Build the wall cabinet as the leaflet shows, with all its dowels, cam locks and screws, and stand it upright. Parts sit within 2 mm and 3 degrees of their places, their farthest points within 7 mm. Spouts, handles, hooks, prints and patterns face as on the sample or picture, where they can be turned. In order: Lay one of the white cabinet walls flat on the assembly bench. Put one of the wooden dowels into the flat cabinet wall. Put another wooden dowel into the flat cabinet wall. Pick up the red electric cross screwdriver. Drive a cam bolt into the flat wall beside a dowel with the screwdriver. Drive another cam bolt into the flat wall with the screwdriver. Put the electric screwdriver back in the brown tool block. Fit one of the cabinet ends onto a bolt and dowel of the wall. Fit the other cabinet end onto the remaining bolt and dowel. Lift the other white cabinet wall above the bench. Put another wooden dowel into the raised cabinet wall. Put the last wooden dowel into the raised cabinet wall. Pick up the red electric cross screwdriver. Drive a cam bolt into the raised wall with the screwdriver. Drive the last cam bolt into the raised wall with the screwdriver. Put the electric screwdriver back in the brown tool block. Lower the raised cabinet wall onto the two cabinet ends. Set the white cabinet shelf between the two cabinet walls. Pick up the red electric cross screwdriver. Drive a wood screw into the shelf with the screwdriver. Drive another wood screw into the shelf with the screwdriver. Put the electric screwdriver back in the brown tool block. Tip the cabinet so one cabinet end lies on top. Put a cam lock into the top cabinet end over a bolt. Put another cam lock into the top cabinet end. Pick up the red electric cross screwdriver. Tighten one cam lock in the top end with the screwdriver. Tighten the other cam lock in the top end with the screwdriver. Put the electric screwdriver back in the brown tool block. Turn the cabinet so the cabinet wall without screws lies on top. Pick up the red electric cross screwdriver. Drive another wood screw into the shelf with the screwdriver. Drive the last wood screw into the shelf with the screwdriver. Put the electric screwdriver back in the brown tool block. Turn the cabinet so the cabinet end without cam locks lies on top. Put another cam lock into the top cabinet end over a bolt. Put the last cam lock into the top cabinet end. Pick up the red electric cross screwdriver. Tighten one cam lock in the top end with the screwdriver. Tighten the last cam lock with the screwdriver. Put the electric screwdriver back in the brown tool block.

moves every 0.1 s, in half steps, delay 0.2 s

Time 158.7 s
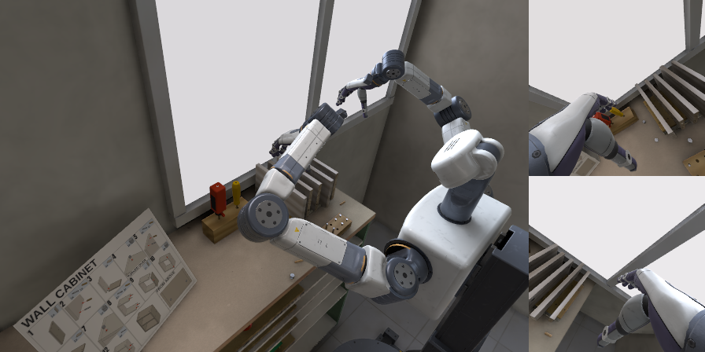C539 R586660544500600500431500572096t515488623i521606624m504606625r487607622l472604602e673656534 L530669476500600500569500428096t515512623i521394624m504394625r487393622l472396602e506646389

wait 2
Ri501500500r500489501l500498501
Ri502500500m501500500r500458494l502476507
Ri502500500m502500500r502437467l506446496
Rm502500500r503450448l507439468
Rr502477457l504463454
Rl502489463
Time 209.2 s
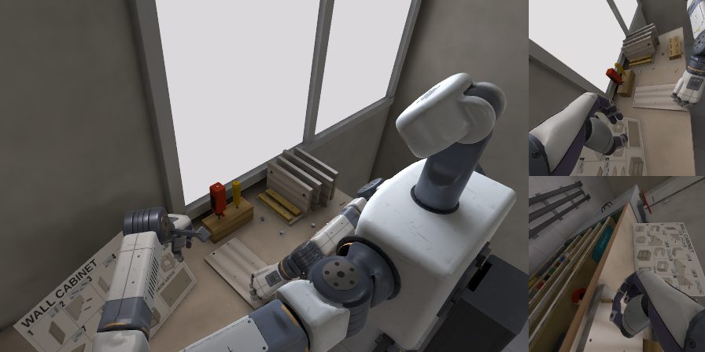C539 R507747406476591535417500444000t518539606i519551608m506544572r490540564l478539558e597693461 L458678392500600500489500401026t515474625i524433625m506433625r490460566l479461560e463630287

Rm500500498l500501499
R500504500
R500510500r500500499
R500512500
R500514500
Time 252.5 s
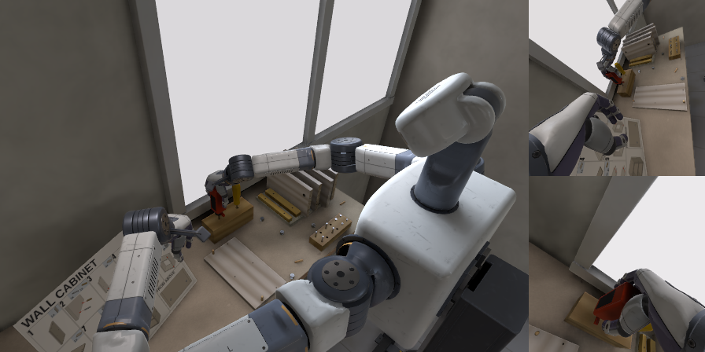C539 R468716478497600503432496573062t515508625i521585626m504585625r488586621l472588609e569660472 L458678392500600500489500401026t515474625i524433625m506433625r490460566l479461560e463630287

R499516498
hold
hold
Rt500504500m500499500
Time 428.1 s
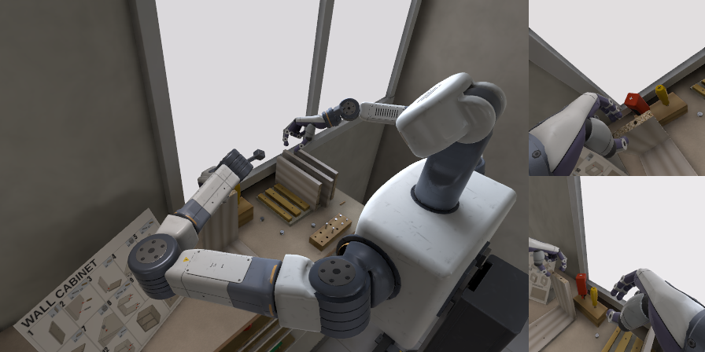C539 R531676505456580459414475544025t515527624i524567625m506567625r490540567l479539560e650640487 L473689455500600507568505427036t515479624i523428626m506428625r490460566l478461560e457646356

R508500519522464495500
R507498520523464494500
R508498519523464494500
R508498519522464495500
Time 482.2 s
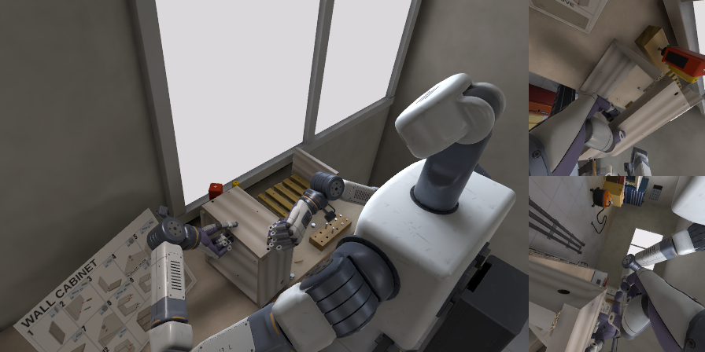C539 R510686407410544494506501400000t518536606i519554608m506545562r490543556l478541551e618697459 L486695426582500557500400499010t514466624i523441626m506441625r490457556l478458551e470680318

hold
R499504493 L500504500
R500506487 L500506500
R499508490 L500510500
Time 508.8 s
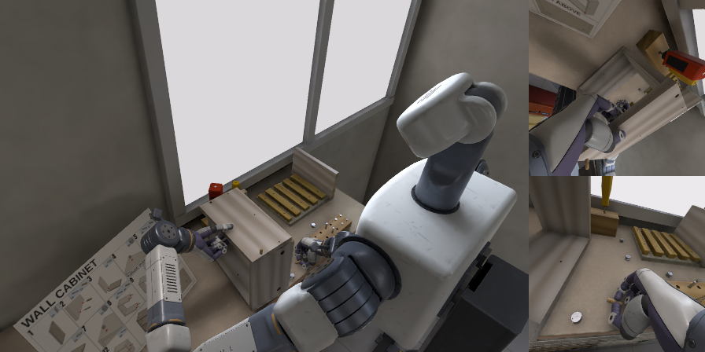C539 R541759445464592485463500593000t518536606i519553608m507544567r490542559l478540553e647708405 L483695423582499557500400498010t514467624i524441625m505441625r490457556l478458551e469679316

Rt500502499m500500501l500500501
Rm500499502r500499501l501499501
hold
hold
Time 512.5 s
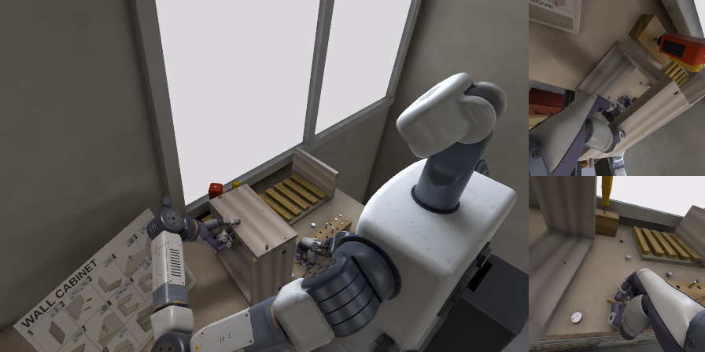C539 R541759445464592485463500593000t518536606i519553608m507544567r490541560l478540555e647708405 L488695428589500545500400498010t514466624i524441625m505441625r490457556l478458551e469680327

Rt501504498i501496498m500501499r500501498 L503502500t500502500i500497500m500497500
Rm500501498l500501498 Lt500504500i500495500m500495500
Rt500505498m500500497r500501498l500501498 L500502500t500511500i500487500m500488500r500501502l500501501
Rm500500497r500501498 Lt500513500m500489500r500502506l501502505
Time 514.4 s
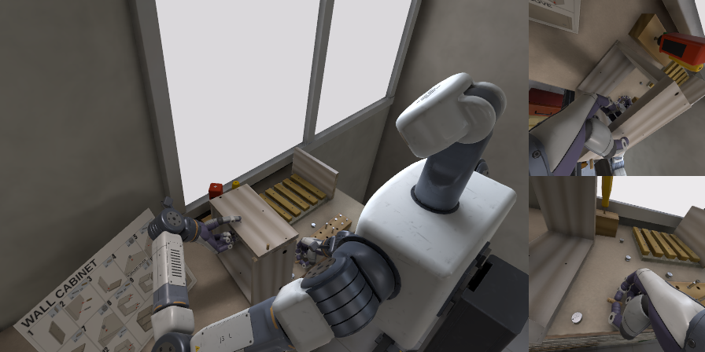C539 R541757445464592485463500593000t518536606i519554608m507544563r490543556l478542551e647708405 L488695428589499545500400498038t515480624i524427625m506427626r490460566l479461559e469680327

R489426515522480498500i500498499m500500503r500499502
R485426520527476495500r500499503l501499503
R484426524530474496500t500502499m500500502e503496560
R484424524531472497500
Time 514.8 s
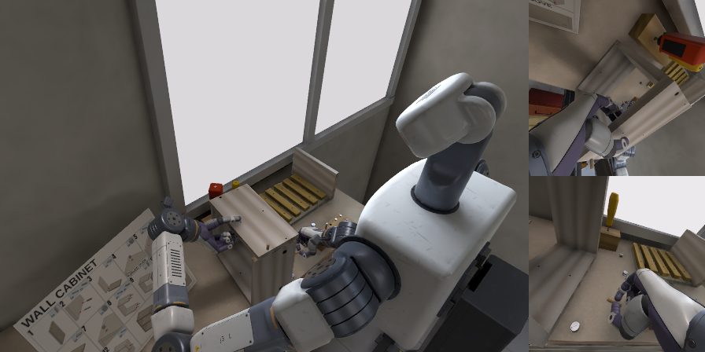C539 R540745448466594492454491589000t519536606i519554608m507544566r490542558l479541553e648707409 L488695428589499545500400498038t515480624i524427625m506427626r490460566l479461559e469680327

R485424523531470497500
R484426521531472497500
R484426521532472494500
R484424521532472494500
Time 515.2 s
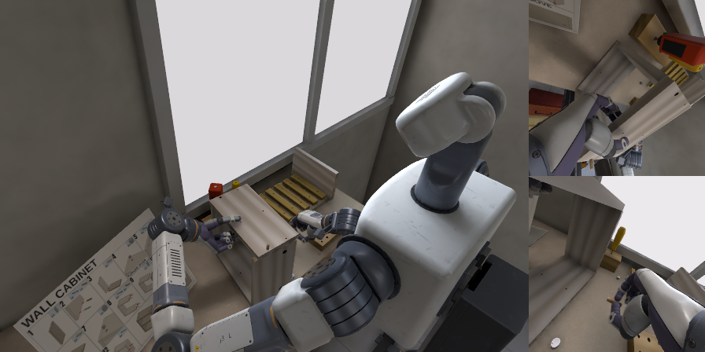C539 R537730453469595506438475574000t519536606i519554608m507544567r490542560l479541554e649706421 L488695429589499545500400498038t515480624i524427625m506427626r490460566l479461559e469680327

R485424523531472497500
R485426523531472497500
R485426523531472497500e491472580
R485426523530472496500
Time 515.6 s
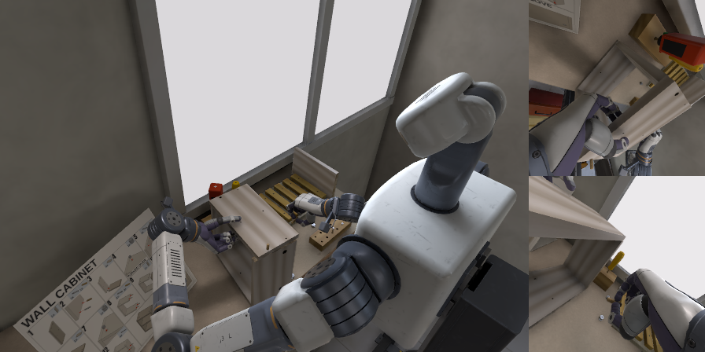C539 R534715458469593521425462555000t519536606i519554608m507544567r490542560l479541554e647704433 L488695428589499545500400498038t515480624i524427625m506427626r490460566l479461559e469680327

R485428523530472496500
R485426523531472497500
R485426523531472497500
R484428521531472497500
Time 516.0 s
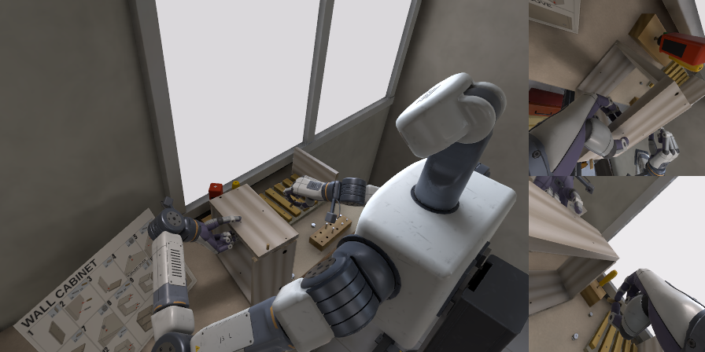C539 R531701463466588534416456530000t519536606i519554608m507544567r490542560l479541554e645698449 L488695429589499545500400498038t515480624i524427625m506427626r490460566l479461559e469680327

R480434519533472496500
R473444515532472494500
R463456505530472496500
R452466498531470497500
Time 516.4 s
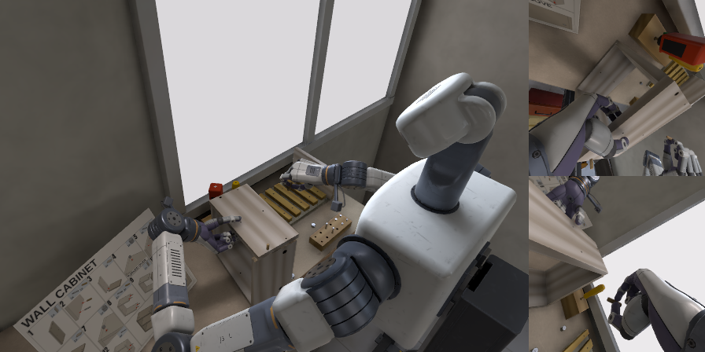C539 R527687467461580546411454504000t519536606i519554608m507544567r490542560l479541554e643689462 L488695428589499545500400498038t515480624i524427625m506427626r490460566l479461559e469680327

R441482492531470497500
R433492485530472496500
R427498481530472496500i501497498m500500501
R422502479531472497500t500503499i501496498
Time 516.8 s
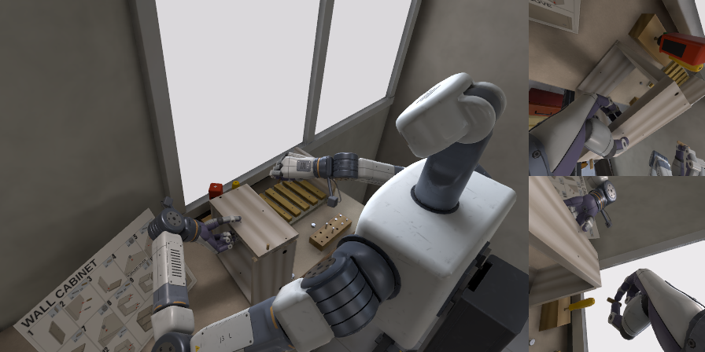C539 R517681467453570554412459476000t519536606i519554608m507544567r490542560l479541554e636684471 L488695428589499545500400498038t515480624i524427625m506427626r490460566l479461559e469680327

R422502479531472497500m500500499r500500499l500500499
R425502479531472497500t500504498i501496497m500500498r500500498
R425502482531472497500t500505498i501495497m500500497l500501498
R425504482530472496500r500501498
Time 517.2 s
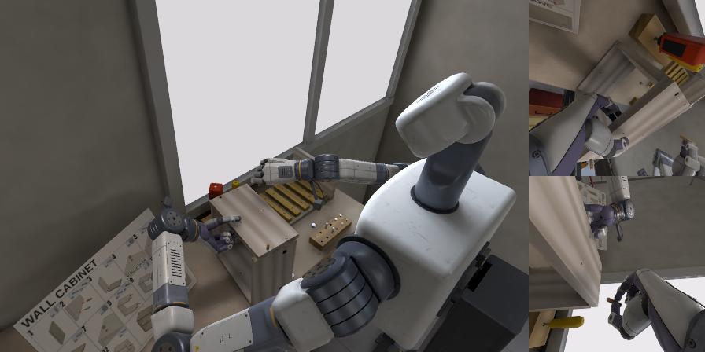C539 R501680463444559558418469453000t519536607i519553608m507544567r490542559l478541554e623683474 L488695428589499545500400498038t515480624i524427625m506427626r490460566l479461559e469680327

R424502480530472496500m500501498r500501498l500501498
R424502480530470496500m500501498
R424504480531470497500
R428508482530472496500
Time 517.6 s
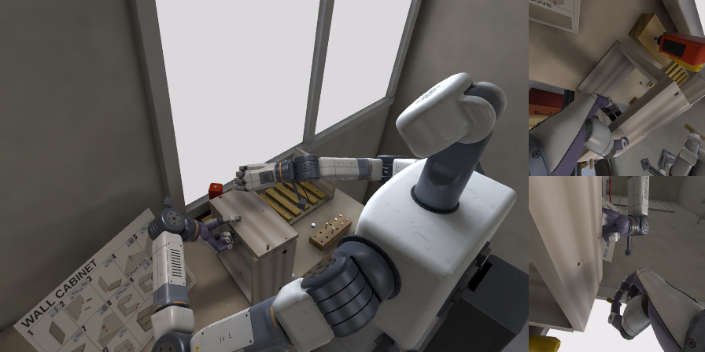C539 R486680459435548558428484433000t519536607i520553608m507545564r490543557l478542551e610678478 L488695429589499545500400498038t515480624i524427625m506427626r490460566l479461559e469680327

R449524485522480498500
R471536493513488500500
R490532498t499504498i500496498
R497512500502498499500t499502498i500497498m500499501r500500501l501500501
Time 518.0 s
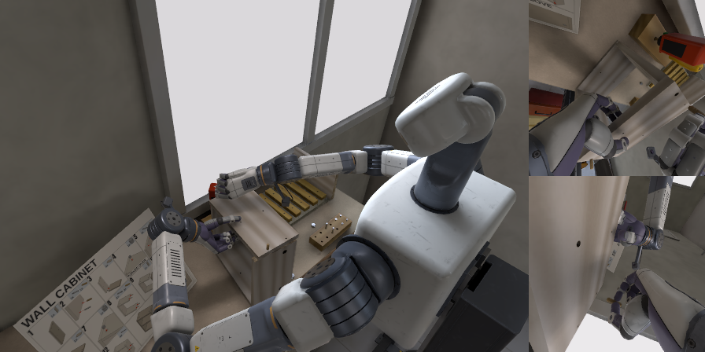C539 R473683456427540555440499420000t519536607i520553608m507545563r490543556l478542551e598670480 L488695428589499545500400498038t515480624i524427625m506427626r490460566l479461559e469680327

Ri500498498m500499503r500499502l501499502
Rm500499504r500499503l501499503
hold
R502504499
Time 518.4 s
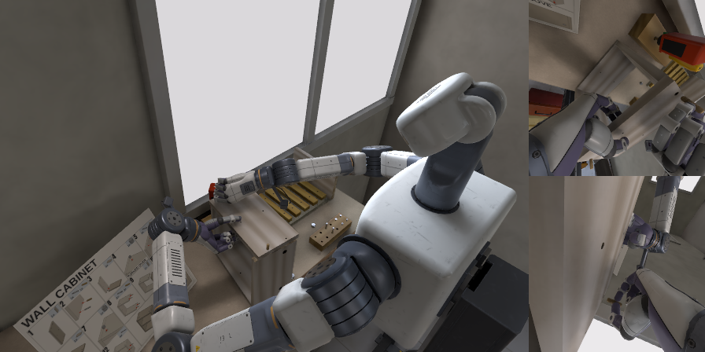C539 R472686456426539554441500419000t518536606i519554608m507544565r490542558l479541552e597671480 L489695429589499545500400498038t515480624i524427625m506427626r490460566l479461559e469680327

R502508499
R502510499
R502508499
R502506499
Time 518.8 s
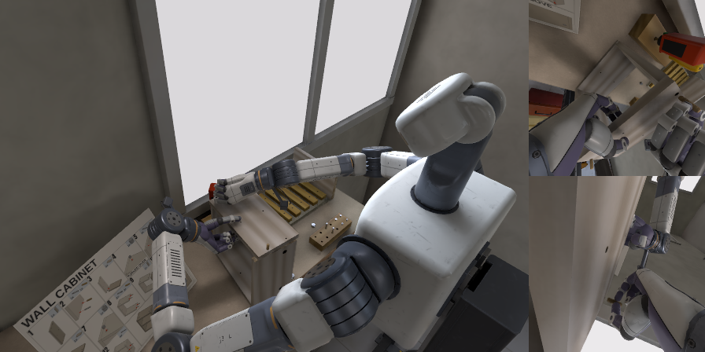C539 R472687456426539554441500419000t518536606i519554608m507544567r490542560l479541554e597671480 L488695428589499545500400498038t515480624i524427625m506427626r490460566l479461559e469680327

hold
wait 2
R498500501
R500502503
hold
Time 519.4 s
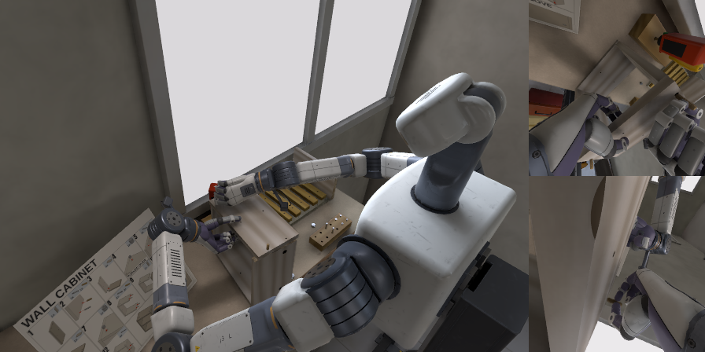C539 R473688455426539554441500419000t518536606i519554608m507544567r490542560l479541554e598672479 L488695428589499545500400498038t515480624i524427625m506427626r490460566l479461559e469680327

hold
R500502500
hold
hold
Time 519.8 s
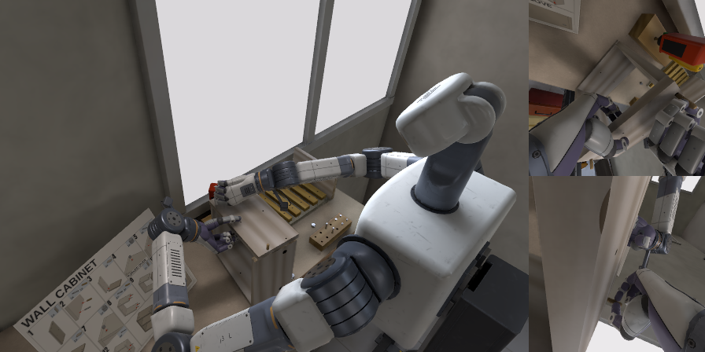C539 R472688456426539554441500419000t518536606i519554608m507544567r490542560l479541554e598672479 L488695428589499545500400498038t515480624i524427625m506427626r490460566l479461559e469680327

hold
R500502500
hold
hold
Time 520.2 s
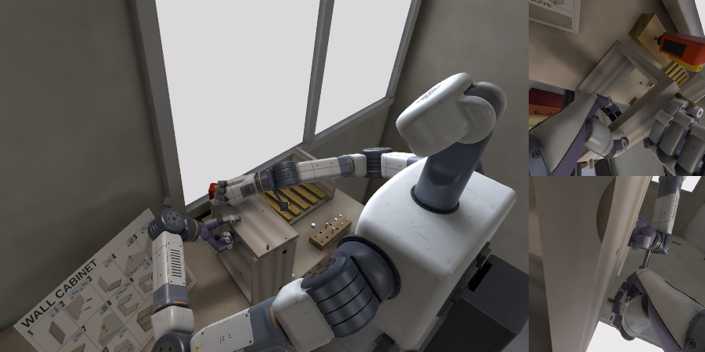C539 R472688456426539554441500419000t518536606i519554608m507544567r490542560l479541554e598672479 L488695428589499545500400498038t515480624i524427625m506427626r490460566l479461559e469680327

hold
R499496498
R499494498
R499494498
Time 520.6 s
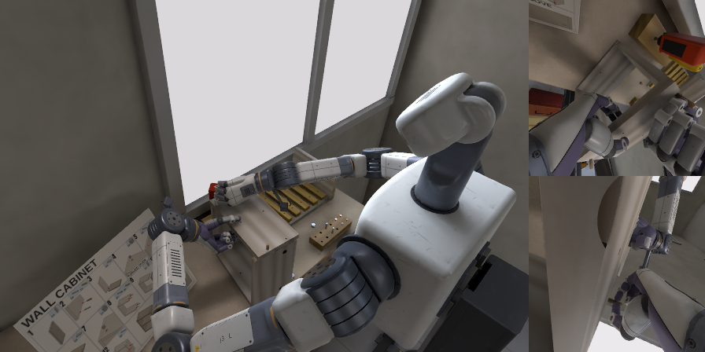C539 R472689456426539554441500419000t518536606i519554608m507544567r490542560l479541554e598672479 L488695428589499545500400498038t515480624i524427625m506427626r490460566l479461559e469680327

R500496500
hold
hold
hold
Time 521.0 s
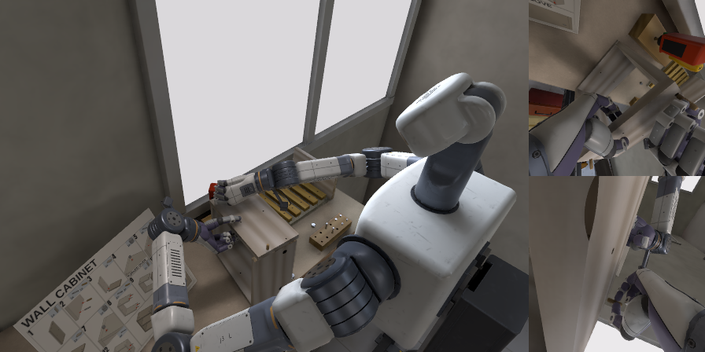C539 R472688456426539554441500419000t518536606i519554608m507544567r490542560l479541554e597672479 L488695428589499545500400498038t515480624i524427625m506427626r490460566l479461559e469680327

R500500503
hold
R500502503
R498504501
hold
R500502500
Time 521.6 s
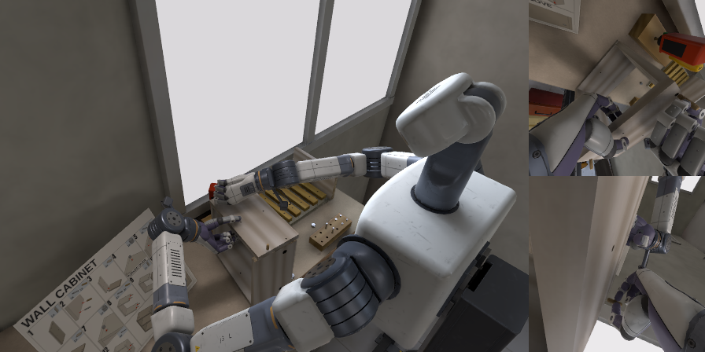C539 R472688456426539554441500419000t518536606i519554608m507544567r490542560l479541554e597672479 L488695428589499545500400498038t515480624i524427625m506427626r490460566l479461559e469680327

hold
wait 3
R502500499
hold
R500502500
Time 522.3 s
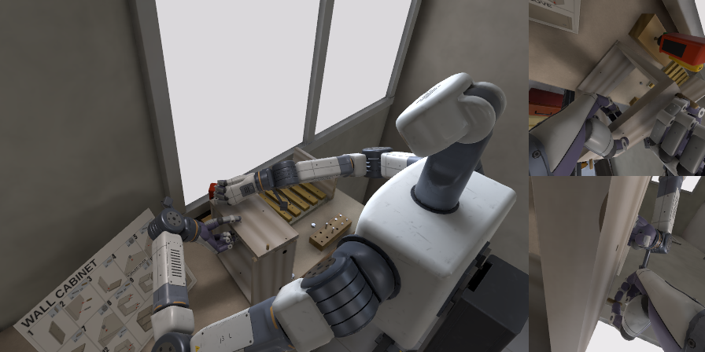C539 R472688456426539554441500419000t518536606i519554608m507544567r490542560l479541554e598672479 L488695428589499545500400498038t515480624i524427625m506427626r490460566l479461559e469680327

hold
hold
R500502500
hold
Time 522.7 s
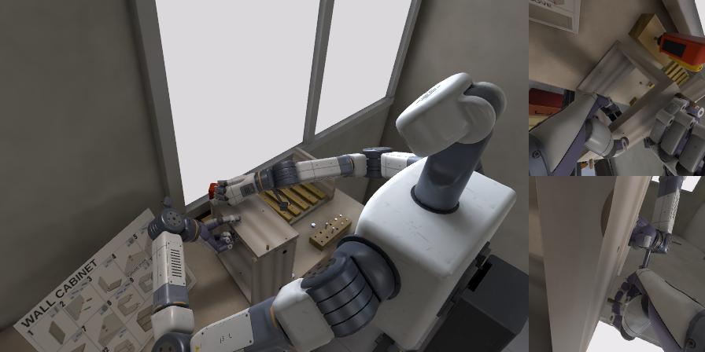C539 R472688456426539554441500419000t518536606i519554608m507544567r490542560l479541554e598672479 L488695428589499545500400498038t515480624i524427625m506427626r490460566l479461559e469680327

hold
R500502500
hold
hold
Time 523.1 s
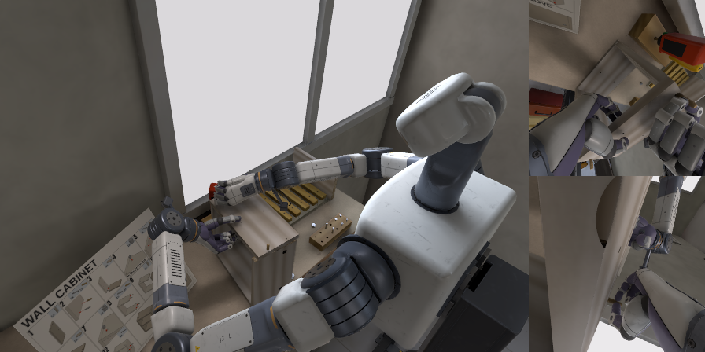C539 R472688456426539554441500419000t518536606i519554608m507544567r490542560l479541554e598672479 L488695428589499545500400498038t515480624i524427625m506427626r490460566l479461559e469680327

hold
R500502500
R500504500
hold
R500504500
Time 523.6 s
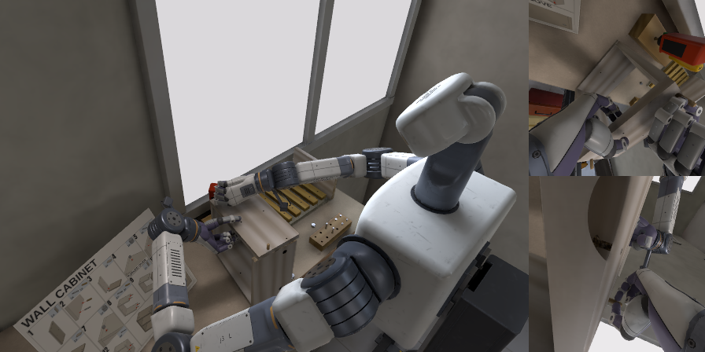C539 R472689456426539554441500419000t518536606i519554608m507544567r490542560l479541554e598672479 L488695428589499545500400498038t515480624i524427625m506427626r490460566l479461559e469680327

hold
hold
hold
Rt501501500m500500501r500500501
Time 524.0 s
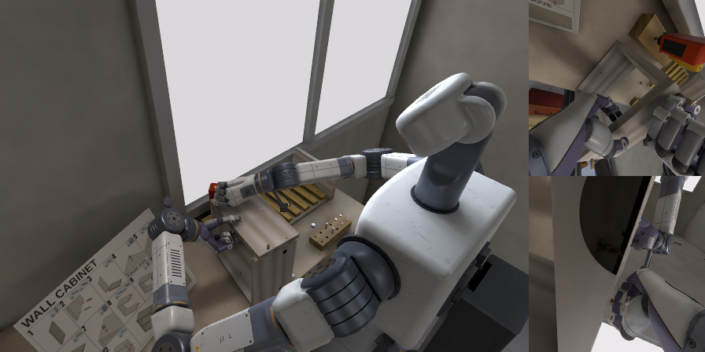C539 R472690456426539554441500419000t518536606i519554608m507544567r490542560l479541554e598673479 L488695428589499545500400498038t515480624i524427625m506427626r490460566l479461559e469680327

Rt500501500i500499500r500500501
Rt500499500i500501500m500500499r500500499
Rt500496500i500504500m500500499r500500499
Rt500495500i500505500
Rt500497500i499506500m500500501r500500501
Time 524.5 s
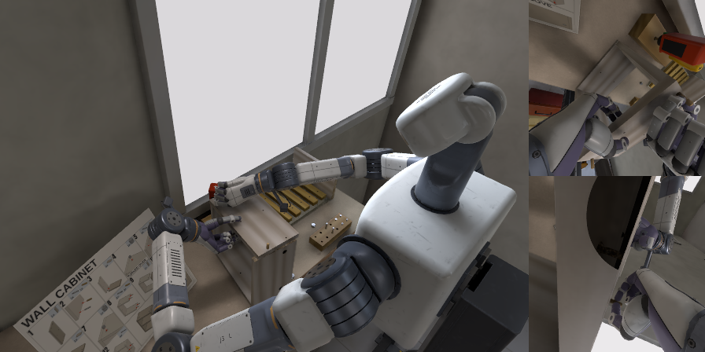C539 R472690456426539554441500419000t518536606i519554608m507544567r490542560l479541554e598673479 L488695428589499545500400498038t515480624i524427625m506427626r490460566l479461559e469680327

Rt500501500m500500504r500500502l500500502
Rt500501500m500500506r499500503
Rm499500505
Rm499499503r500500502l500500502
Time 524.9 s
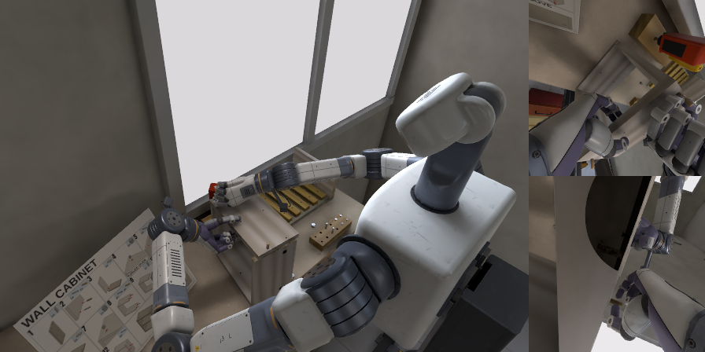C539 R472690456426539554441500419005t518532606i518560608m507544568r490542560l479541555e598673479 L488695428589499545500400498038t515480624i524427625m506427626r490460566l479461559e469680327

Rt500500501m500500502r500500502
Rl500500502
hold
Rr500499501l500499501
R499492498495500494500
R497476500485500482500r500499501
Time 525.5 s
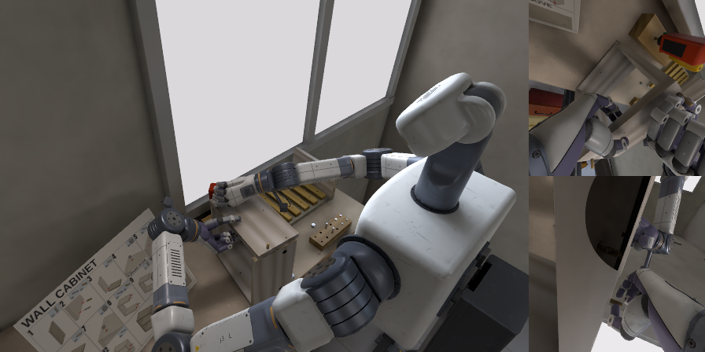C539 R472690456426539554441500419005t518533607i518561608m507543574r490542564l478541558e598673479 L488695428589499545500400498038t515480624i524427625m506427626r490460566l479461559e469680327

R498466501478500471500r500499501l501499501
R498470504476500465500
R497482503475500464500
R497490503473500465500
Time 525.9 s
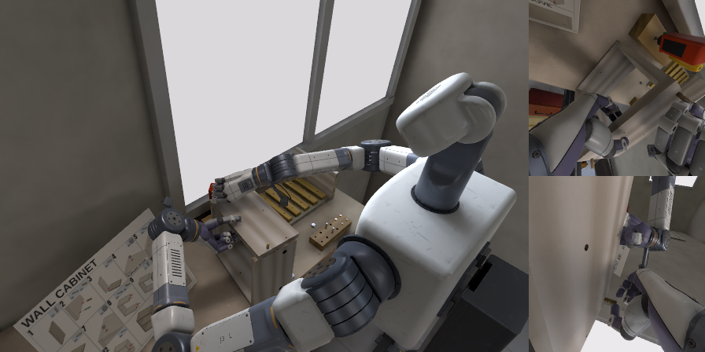C539 R472686456430551551441500419005t518533607i518561608m507544574r490541565l478539559e594665482 L488695428589499545500400498038t515480624i524427625m506427626r490460566l479461559e469680327

R497494503473500465500
R498498504473500465500
R497498503473500465500
R497498503473500465500
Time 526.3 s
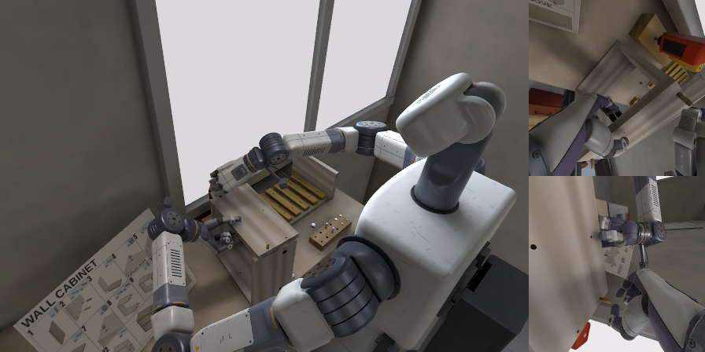C539 R472685456446574540441500419005t518533607i518561608m507544574r490540566l479539560e588652485 L488695428589499545500400498038t515480624i524427625m506427626r490460566l479461559e469680327

R496498501480500473500
R498498501490500485500
R500500500
hold
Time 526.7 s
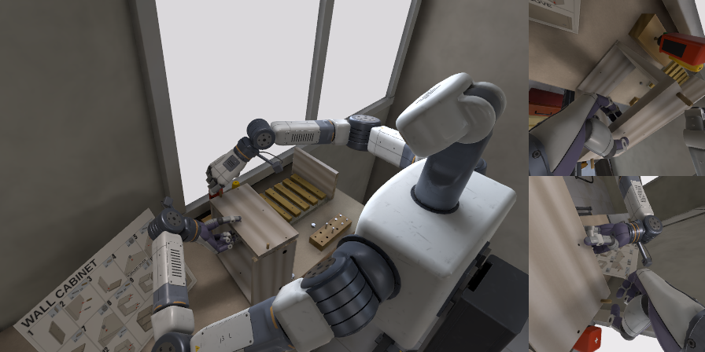C539 R472685456464589526441500419005t518533607i518561608m507544574r490540566l479539560e581647483 L488695429589499545500400498038t515480624i524427625m506427626r490460566l479461559e469680327

hold
hold
Rt500505500i501495500
R500502500
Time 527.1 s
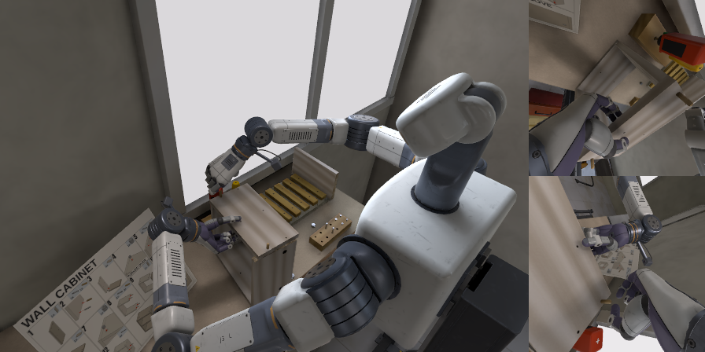C539 R473685456466590526441500419005t518533607i518561608m507544574r490540566l479539560e580647483 L489695428589499545500400498038t515480624i524427625m506427626r490460566l479461559e469680327

Ri501495500
Ri500495500
Ri500495500
Rt499501500i500496500
